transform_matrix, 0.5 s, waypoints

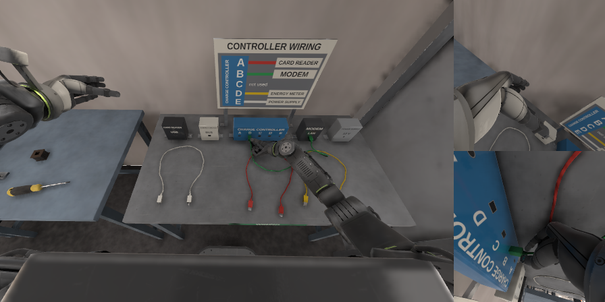R 614 -111 43, 66 75 0, -9 8 -99, 3, tips 13 29 104, 14 51 105, 5 38 56, -8 35 50, -18 34 46. L 468 294 431, 62 -64 -45, -67 -73 11, 81, tips 13 10 103, 18 -89 104, 3 -89 105, -11 -90 102, -24 -88 86. Base. Camera 126 3 663, 57 1 -82, 2 -100 0
right matrix: 0.743 -0.090 0.664 0.614 -0.659 0.077 0.748 -0.111 -0.119 -0.993 -0.002 0.043; gripper: 0.003; thumb: 0.013 0.029 0.104; index: 0.014 0.051 0.105; middle: 0.005 0.038 0.056; ring: -0.008 0.035 0.050; little: -0.018 0.034 0.046
left matrix: 0.398 -0.673 0.624 0.468 -0.230 -0.732 -0.642 0.294 0.888 0.112 -0.446 0.431; gripper: 0.081; thumb: 0.013 0.010 0.103; index: 0.018 -0.089 0.104; middle: 0.003 -0.089 0.105; ring: -0.011 -0.090 0.102; little: -0.024 -0.088 0.086
base: 0.000 0.000 0.000

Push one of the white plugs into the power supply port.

right matrix: 0.744 -0.089 0.662 0.570 -0.640 -0.383 0.667 -0.147 0.194 -0.920 -0.341 0.088; gripper: 0.016; thumb: 0.013 0.020 0.104; index: 0.013 0.059 0.106; middle: 0.005 0.037 0.062; ring: -0.008 0.034 0.055; little: -0.018 0.033 0.050
left matrix: 0.398 -0.672 0.624 0.468 -0.231 -0.732 -0.641 0.294 0.888 0.111 -0.447 0.432
